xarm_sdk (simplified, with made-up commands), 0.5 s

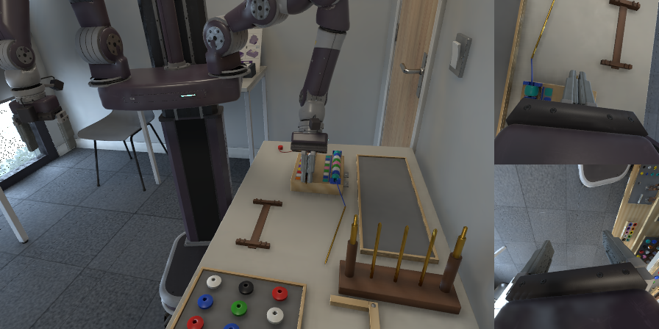R 317 -266 203, 0 0 -100, 0 100 0, 94. L 311 395 57, 56 -14 -82, -24 -97 0, 6. Base. Camera 1039 290 519, -87 -6 -49, -3 100 -8
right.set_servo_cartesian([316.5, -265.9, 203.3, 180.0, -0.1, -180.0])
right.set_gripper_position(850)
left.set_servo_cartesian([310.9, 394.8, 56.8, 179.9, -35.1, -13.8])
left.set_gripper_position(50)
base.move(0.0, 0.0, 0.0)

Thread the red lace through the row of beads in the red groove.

right.set_servo_cartesian([316.0, -265.7, 203.7, 180.0, -0.1, -180.0])
left.set_servo_cartesian([318.5, 391.2, 56.5, 179.4, -34.9, -13.5])
left.set_gripper_position(0)
base.move(0.0, -0.1, 0.0)
